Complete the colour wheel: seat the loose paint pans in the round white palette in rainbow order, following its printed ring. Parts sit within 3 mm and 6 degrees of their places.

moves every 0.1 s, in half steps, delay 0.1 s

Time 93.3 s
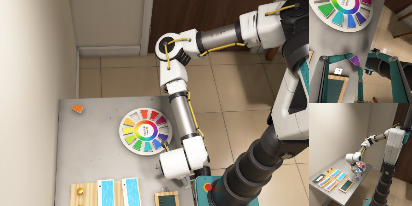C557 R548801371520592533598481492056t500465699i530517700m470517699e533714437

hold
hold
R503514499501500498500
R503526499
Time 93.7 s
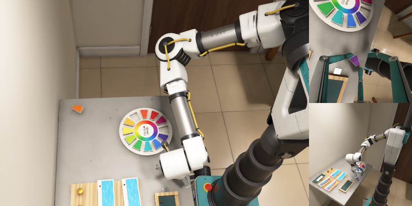C557 R548801371521592532598481492056t500465699i530517700m470517699e533715437

R503528499
R503520499
hold
hold
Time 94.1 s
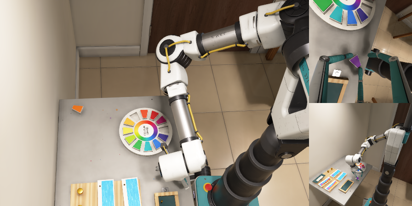C557 R548805371522592533598480492056t500465699i530517700m470517699e534716436

hold
Rt500502500i497498500m502499500
Rt500504500i495497500m504498500
Rt500504500m504497500
Rt500504500i495497500m504497500
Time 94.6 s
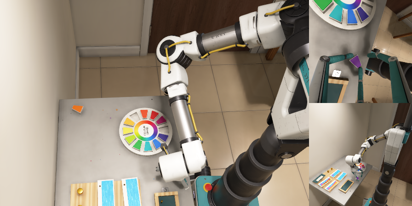C557 R548806371521592533598480492052t500467699i527515700m472516699e534716436

Rt500504500m504497500
Rt500504500m504498500
Ri496498499m504498499
Rt500503499i495497498m505496498
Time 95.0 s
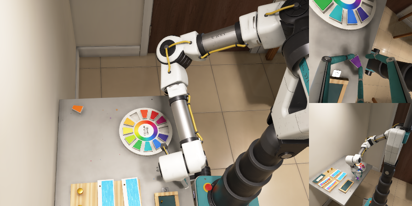C557 R548806371521592533598480492043t500471699i522513700m475515700e534716436

R501494498t500504499i494497498m506494498
R501472498t500505499
R501448498
R501452498
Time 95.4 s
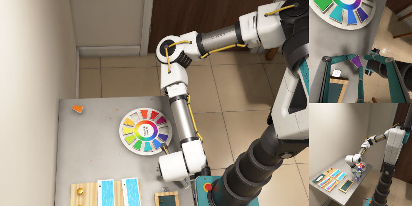C557 R548805371521592533598480492037t500472699i516510698m477515699e534716436

R503470499
hold
hold
hold
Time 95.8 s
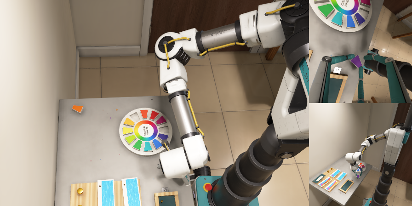C557 R548799371521592533598480492037t500472699i516509698m477515699e533714437

Rm504494499
R500494500
R500484500500502500500
R500478506499510502500
R497476514501522503500
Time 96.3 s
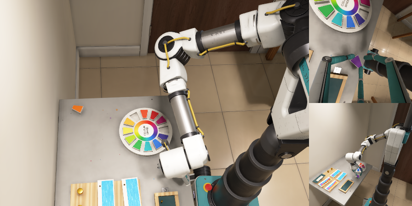C557 R548798371521592533598480492037t500472699i516509698m476515699e533714438

R494480526503540503500
R488482534505558504500
R484486545506576507500
R482486553508586508500
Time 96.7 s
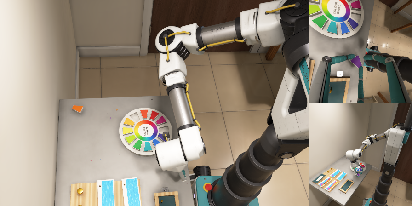C557 R547795375526592529595482473037t500472699i516509698m476515700e533713444

R482488560508592506500
R482490560510596506500
R481492561510596506500
R484496560510598508500
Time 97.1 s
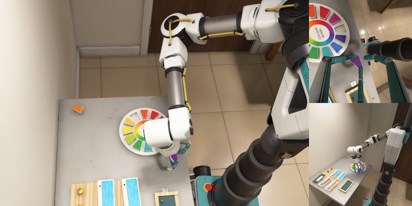C557 R544793383534592517569488429037t500472699i516509698m476515700e539713460

R484496560510598508500
R486500561507598509500
R485502563504598510500e571480605
R485506563502600512500
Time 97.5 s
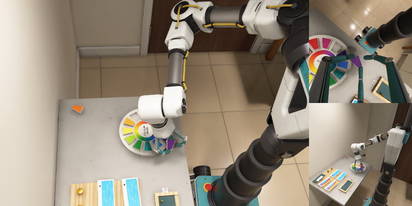C557 R541793393535594502520494402037t500472699i516509698m476515700e548712476

R487508564496600509500
R487510562492600508500
R490512561489598506500
R491514559485594505500
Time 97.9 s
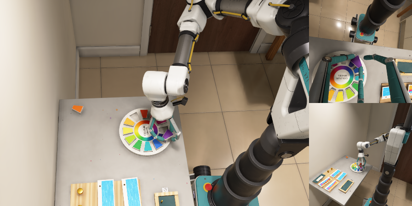C557 R538794402526595483464493407037t500472699i516509698m476515700e563708494

R492516551483582504500
R494516541484566502500
R497518527489546500500
R498522516492528499500
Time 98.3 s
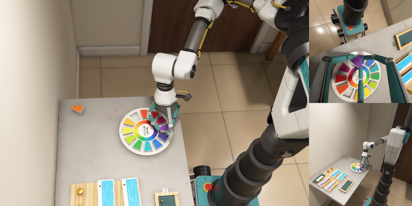C557 R536797410511593465425485436037t500472699i516509698m476515700e579703506

R500522506496514500500
hold
Rm504493499
hold
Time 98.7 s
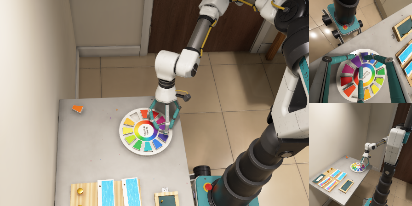C557 R535801412506592461417483447037t500472699i516509698m476515700e583702508

R503498499
hold
hold
R505498498501498503500
R505500498501496503500
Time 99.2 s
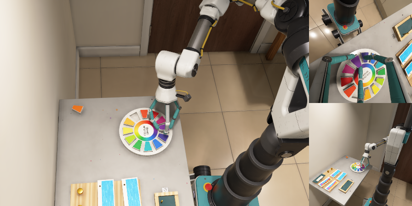C557 R535801412506592461417483447037t500472699i516509698m475514700e583702508

R505504498501496503500
R503508499
R503510499
R503508499
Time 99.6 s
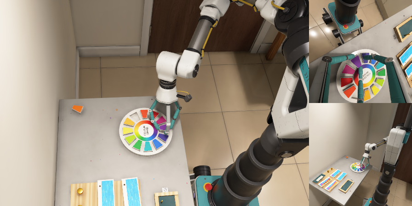C557 R535802412506592461418482445037t500472699i516509698m475514700e584703508

hold
hold
hold
Rt500504499m505494498
Rt500502499m502497499
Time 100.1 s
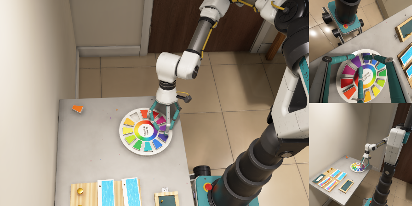C557 R535803412506592461418482445037t500472699i516509698m475514700e584703508

Rt500499500m499500500
R501496498i501501500m499500500
Rt500498500i502501500m499500500
Rt500497500i503502500m498501500
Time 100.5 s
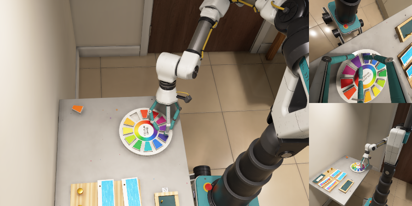C557 R535803412506592461418482445039t500471699i516510698m474516700e584703508

Rt500496500i504502500m496502500
Rt500495500i511506501m496502500
Rt500497500
Ri508504501
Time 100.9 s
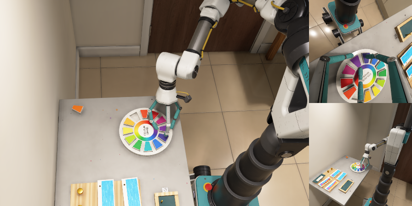C557 R535803412506592461418482445052t500466699i524514698m470517700e584703508

hold
R503490499i502501501
R503478499
R498468499
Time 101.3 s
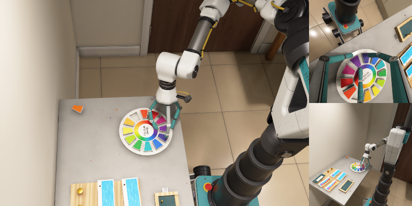C557 R535802412506592461418482445057t500465699i530517699m470518700e584703508

R491466501499500502500
R468470504500504504500
R438474513501510507500
R403478521501514509500
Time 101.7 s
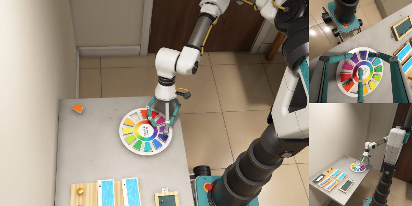C557 R532797413504592461418481446057t500465699i530517700m470518700e583701509

R374480528500518511500e469494492
R355484531499520513500e463500485
R346486534497522512500e458504481
R342490537495522511500e456508475
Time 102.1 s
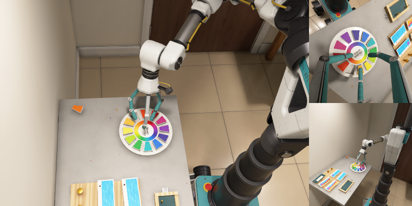C557 R511795418495592461414476455057t500465699i530517700m470518700e579701507

R342494537492522508500
R341500539490522504500
R341504539487520501500
R341508539484518498500
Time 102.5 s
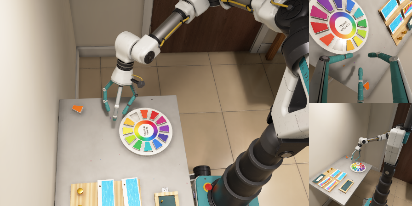C557 R483794424487590458410471467057t500465699i530517700m470518700e570703502

R341512539483518495500
R354514535483516495500
R373518530485514494500
R409522521489510495500
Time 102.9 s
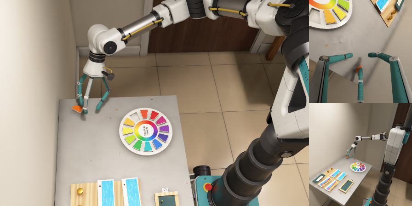C557 R457796430485585450407471478057t500465699i530517700m470518700e556707489

R445524512493506497500
R475522507
R492510503500502500500
hold
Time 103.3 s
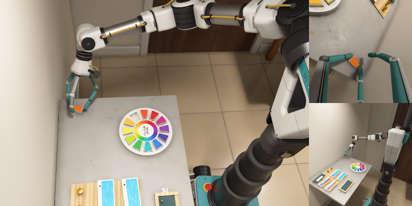C557 R447800432485583446406472483057t500465699i530517700m470518700e546709476

hold
hold
hold
R501500498
R496506498
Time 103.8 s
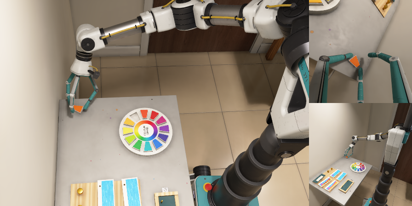C557 R447801433485583447405472483057t500465699i530517700m470518700e545709476

R496514498
R498520499
R503518497
R503512497t500502501i497499500m503498500
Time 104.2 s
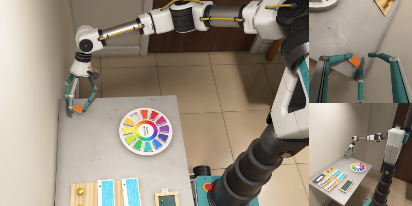C557 R446803433485583447405472483057t500465699i530517700m470518700e544710473

Rt500504501i495497500m505497500
Rt500505500
Rt500506500i496497500m505497500
Rt500503499m503498499
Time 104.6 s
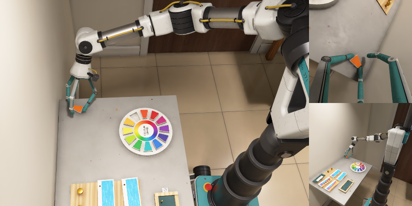C557 R446805433485583447405472483048t500469700i526515700m474515700e544711472

Rt500505499i495497499m506496498
R503492497
R503470497t500505499i496498499m506495499
R504448500t500505499m505495499e504478528
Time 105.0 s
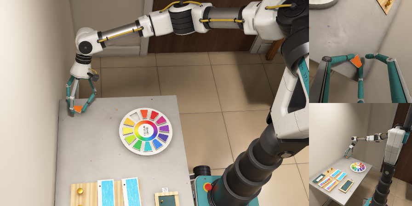C557 R446805433485583447405472483041t500472699i521512699m476515699e544711472

R504448500
Rm504494499
hold
hold
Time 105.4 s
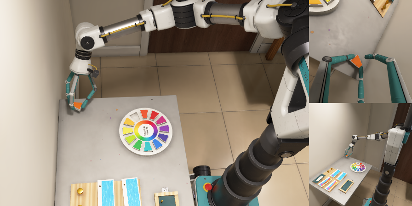C557 R446798433485583447405472483039t500472699i519511698m477515700e545708476

hold
hold
hold
R503488497502498501500
R507478499504494502500
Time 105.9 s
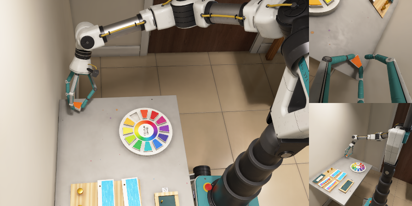C557 R446798433485583447405472483039t500472699i519511698m476515700e545707476

R517472496508484506500
R528470494516472509500
R544474492523454512500
R556474491531438515500
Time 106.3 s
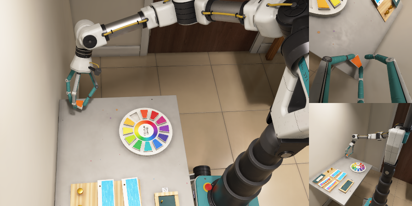C557 R449795432488586450409471472039t500472699i519511698m476515700e546706479

R569478490535424514500
R577482486536414513500m504493498
R581486486536406508500e491476507
R581490486533404503500e486476498
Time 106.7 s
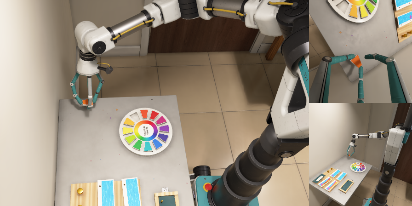C557 R461792432499594465433474431039t500472699i519511698m476515700e548703483

R581494486530402500500
R581498486526400494500
R582502484522400488500
R580504483519400484500
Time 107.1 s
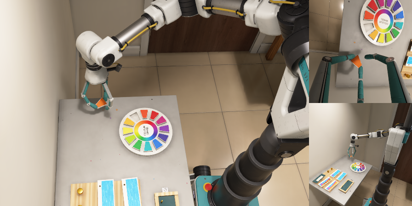C557 R475792431514598486482488402040t500472699i519511698m476514700e546700483

R582506484515400478500
R581506486513402475500
R581508486508402469500e471500460
R581510486506406464500e470500457
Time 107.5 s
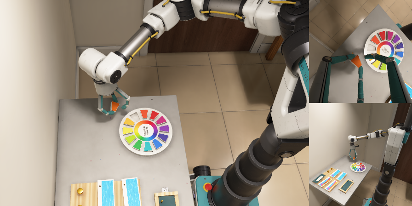C557 R489793430527596506537496407040t500472699i519511698m476514700e542700479

R577514486503410460500
R572516488500420459500
R560520490497434464500
R547522491497450471500
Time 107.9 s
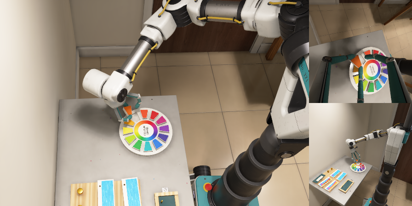C557 R504796429541587527578481440040t500472699i519511698m476514700e537701470

R530524495499468480500
R519524497500482489500
hold
hold
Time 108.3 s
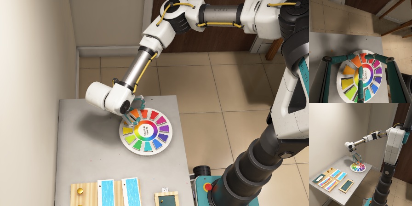C557 R508799429545583532584474452040t500472699i519511698m476514700e536703466

R503500499
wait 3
R502498496
R502500494500498500500
R502504494
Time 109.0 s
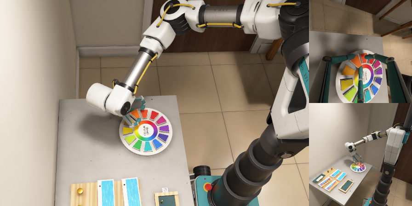C557 R508800429544583533584474453040t500472699i519511698m476514700e536704466

R502508496
R502510496500498500500
R502510496
hold
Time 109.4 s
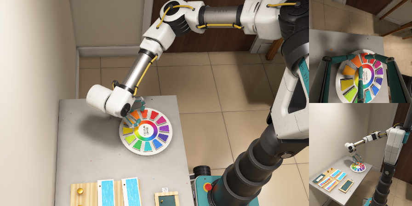C557 R508802429544583533585474454040t500472699i519511698m476514700e536705465

R503502499
hold
hold
hold
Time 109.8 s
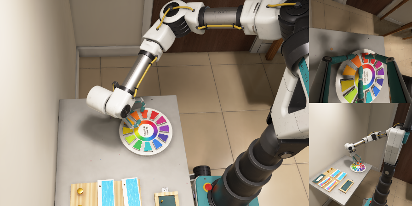C557 R508803429544583533585474454040t500472699i519511698m476514700e536705464

Rt500504499m504495499
Rt500502500m502498500
R501496498t500499500m499500500
Ri501501500m499500500
Rt500498500i502501500m498501500
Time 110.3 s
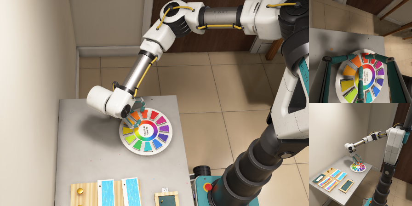C557 R508803429544583533585474454041t500471700i519511698m475515700e536705464

Rt500498500i503502500
Rt500496500i505503500m496502500
Rt500496500i508505501
Rt500497500i507504501
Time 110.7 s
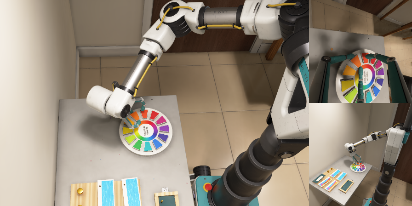C557 R508803429544583533585474454047t500468700i523513699m473516700e536705464

hold
R503496497i502501500m498500500
R503486497
R503474499m498500499
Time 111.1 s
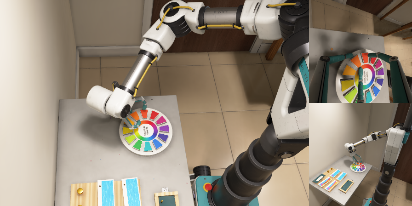C557 R508802429544583533585473454056t500466700i530517699m471517700e536705464

R502458501m499500500
R503446503499500502500
R503430508498500510500m501500500
R504414517495498517500m501500500
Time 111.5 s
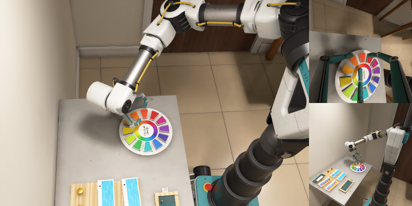C557 R508796429543584533585474454057t500466700i530517699m469517700e536703467

R508396527492498531500
R512384539487496542500e561430625
R515380552482494553500e586424639
R517384559480494559500
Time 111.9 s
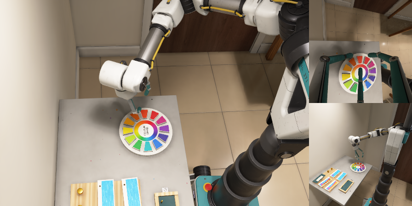C557 R508780434526592529589488457056t500466700i530517699m470517700e542694482

R518396557480494559500
R518412551483494556500
R516432539487494547500
R512450529490496535500
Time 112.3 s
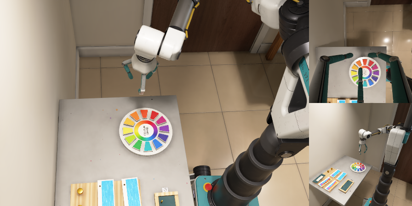C557 R508764443492598519590515460056t500466700i530517699m470517700e560683504

R508470516493498521500
hold
R502494501
hold
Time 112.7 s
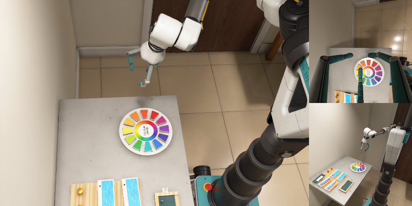C557 R508759446480597515588525460056t500466700i530517699m470517700e572679511

hold
hold
hold
hold
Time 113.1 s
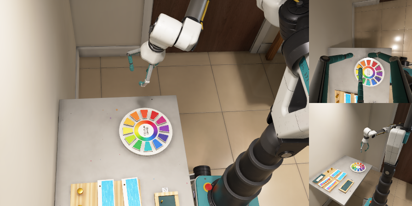C557 R508759446480597515588525460056t500466700i530517699m470517700e572679511

hold
hold
hold
hold
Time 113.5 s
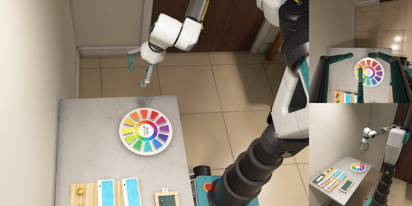C557 R508759446480597515588525460056t500466700i530517699m470517700e572679511

done
